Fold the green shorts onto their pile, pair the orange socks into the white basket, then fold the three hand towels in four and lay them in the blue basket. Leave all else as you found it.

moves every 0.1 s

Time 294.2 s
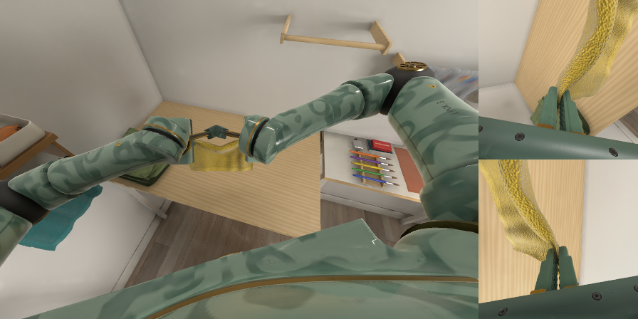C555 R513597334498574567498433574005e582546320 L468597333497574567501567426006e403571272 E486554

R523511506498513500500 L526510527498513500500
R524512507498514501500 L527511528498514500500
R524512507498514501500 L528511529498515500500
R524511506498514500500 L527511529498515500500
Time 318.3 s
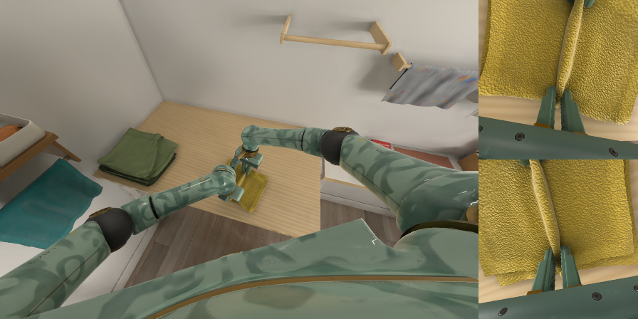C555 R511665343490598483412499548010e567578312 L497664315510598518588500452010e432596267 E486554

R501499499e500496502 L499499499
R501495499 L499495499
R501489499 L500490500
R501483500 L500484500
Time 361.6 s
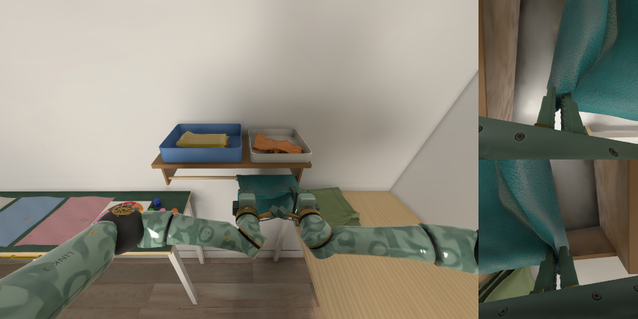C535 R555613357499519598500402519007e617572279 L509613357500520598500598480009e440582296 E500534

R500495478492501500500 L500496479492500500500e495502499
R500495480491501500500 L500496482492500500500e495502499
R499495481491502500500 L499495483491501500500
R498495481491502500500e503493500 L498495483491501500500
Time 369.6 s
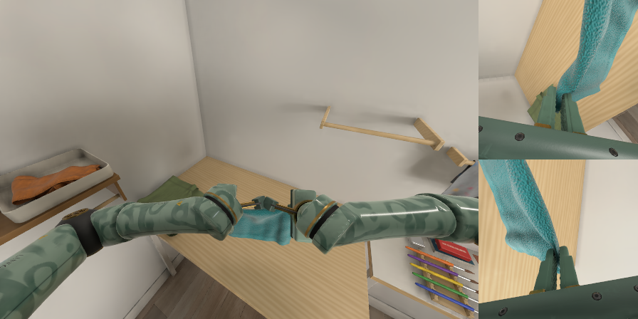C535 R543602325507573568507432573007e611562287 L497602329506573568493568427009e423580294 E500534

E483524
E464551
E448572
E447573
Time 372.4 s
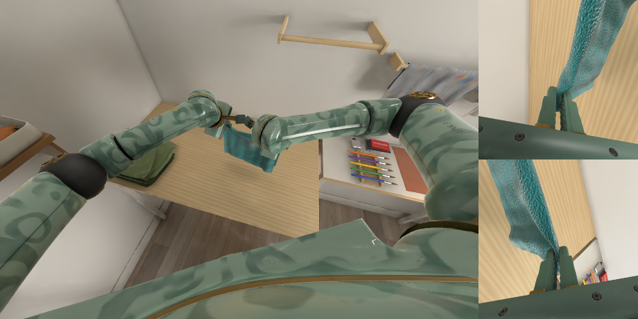C555 R537610341527579555536439571006e593556314 L495610362527579555464561429008e426568284 E486554

R507504501499507500500 L508504512500507500500
R505503500499504501500 L506503508499504500500
R503502500500502500500 L503501504500502500500
R501500500500501500500
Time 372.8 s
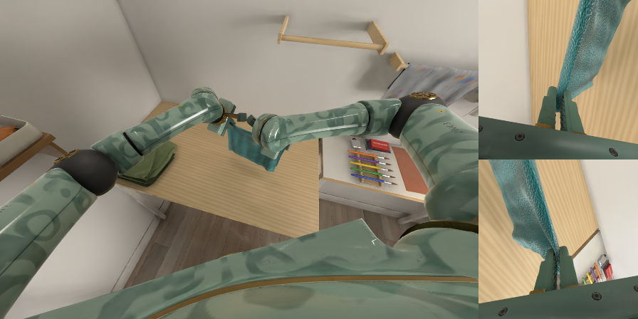C555 R540611342531580552541439568006e594557314 L498611367531580552459561432008e431568286 E486554

hold
hold
hold
R501500499
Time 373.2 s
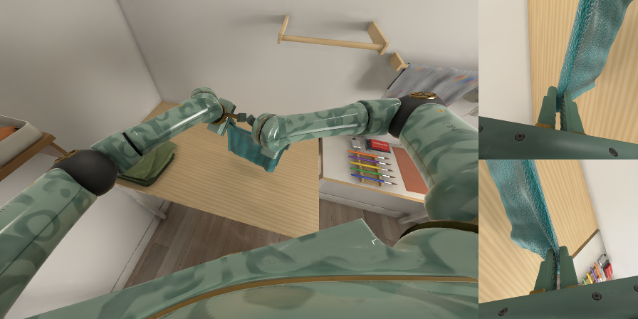C555 R540611342531580552541440568006e594556314 L498611367531579552459561432008e431568286 E486554

hold
hold
hold
hold
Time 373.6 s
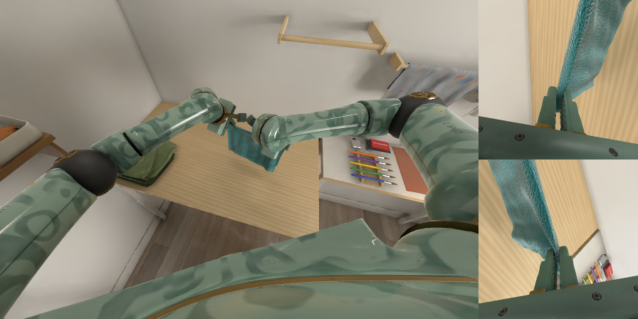C555 R540611342531580552541440568006e594556314 L498611367531579552459561432008e431568286 E486554

hold
hold
hold
R500503500 L500503500
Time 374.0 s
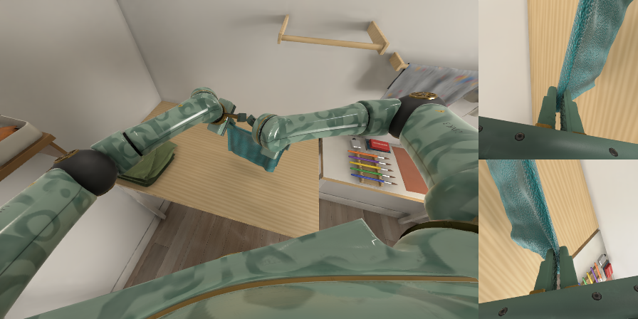C555 R540611342531580552541440568006e594556314 L498611367531579552459561432008e431568286 E486554

R500506500 L500507500499500500500
R500510499499500500500 L500510500
R500513499 L500512499499500501500
R500516499499500501500 L500516499
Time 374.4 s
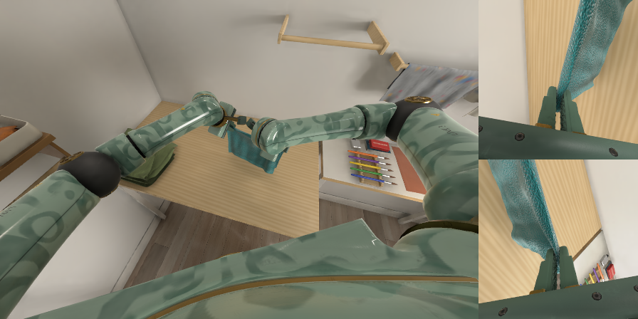C555 R540616342531580551541440569006e593559313 L498616367531580551459560431008e432569285 E486554

R500517499499500501500 L499518499499500501500
R500518498499500501500 L499518499
R499518497 L498517497
R496516492 L495516492
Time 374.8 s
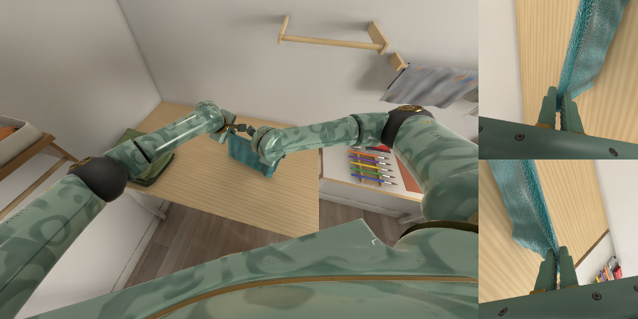C555 R539623341530581550542441570006e593563312 L497624366530581550458559431008e434572284 E486554

R492514486 L492514487
R490513483 L490513483
R489513481 L489513482
R490513482 L489513483
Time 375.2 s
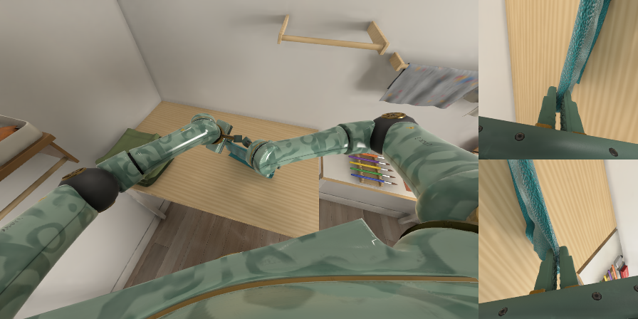C555 R536630335530581550542441569006e589568312 L494630360530581550458559431008e427577280 E486554

R491514483 L490513484
R491514484 L491514485
R491513485 L491514485
R491513485 L491514485
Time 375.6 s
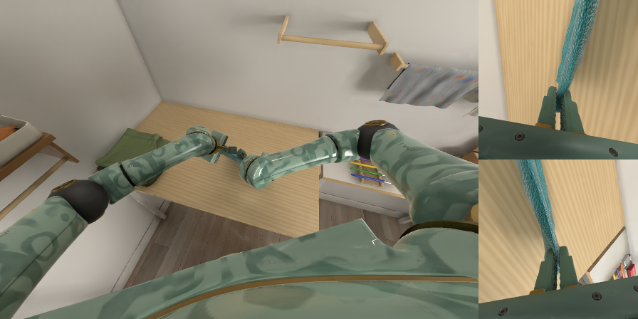C555 R531636328530581550542441570006e584573311 L490636353530581550458559431008e421581276 E486554

R491514485 L491514485
R492514484 L491514485
R492514485 L491514485
R492514485 L491514486
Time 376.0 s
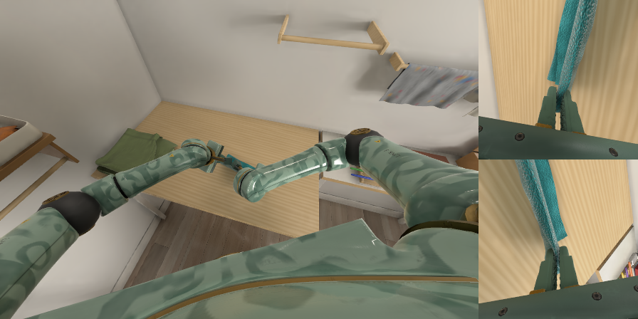C555 R528642322530581550542441569006e578578310 L486642346530581550459559430008e416585271 E486554

R492514485 L491514486500500501500
R492514485 L491514486
R492515485 L491515485
R491515485499500501500 L491515486
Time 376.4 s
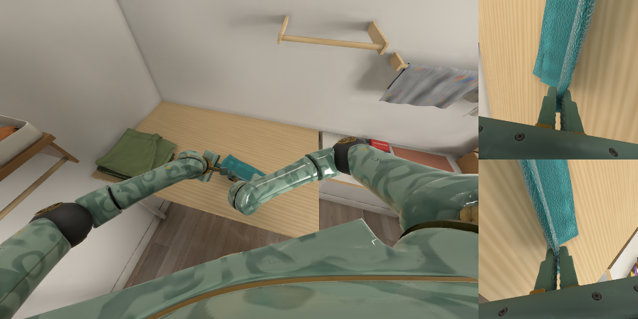C555 R524648316530581550542441569006e573584307 L482648341530581550458558430008e413588266 E486554

R492514486 L492514486
R492515486 L491515486
R492515486 L492515486
R492514486 L492514487
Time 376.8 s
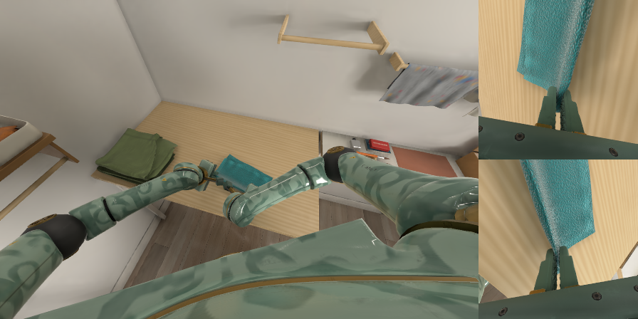C555 R520655309530581550542442570006e569589304 L478655334530581550458558430008e410591261 E486554

R493512487e488507495 L493513488
R495511489 L494512489
R495509492 L494509491
R497507494 L496507494
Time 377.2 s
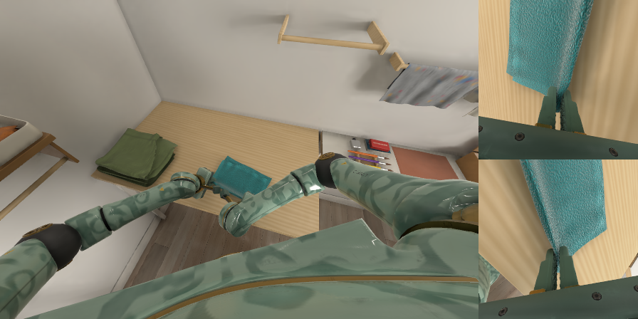C555 R518660305530581550542442570006e565592302 L476660330530581550458558430008e408593257 E486554

R498504495 L497505496
R499502497
L499500499
hold
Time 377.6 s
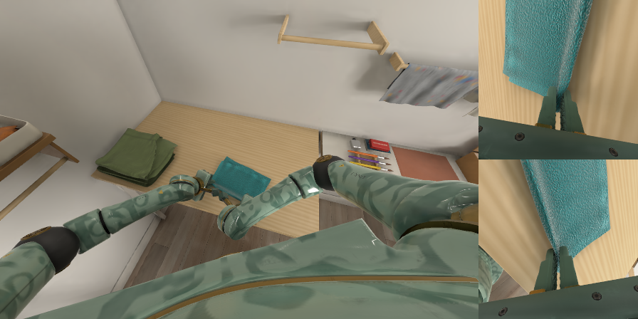C555 R517662303530582550542442570006e564592301 L475662328530581550458558430008e407593256 E486554

hold
R502498502 L502497502
R503495504 L503495505
R505493507 L504493508
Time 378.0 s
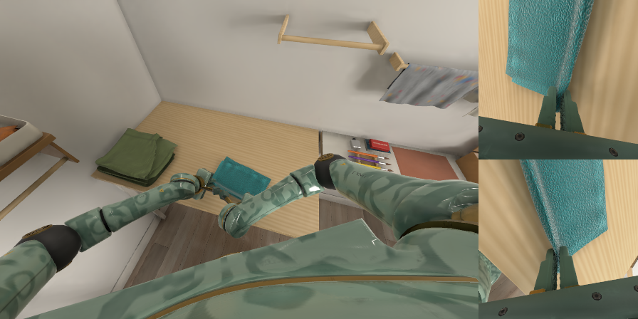C555 R518660305530582550542442570006e564592302 L476660330530581550458558430008e408593257 E486554

R506491509 L506491510
R508488512 L508488512
R509486514 L509485514
R510484515 L509483516
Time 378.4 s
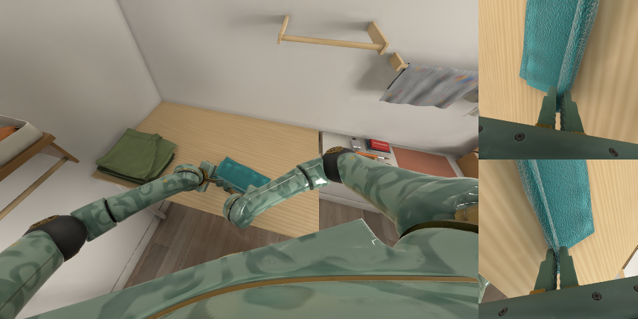C555 R521655310529582550542442570006e569588304 L479655335530581550458558430008e410591261 E486554

R511483517 L510483517
R511482517 L510482517
R510482516 L510481516
R510481516 L510481516
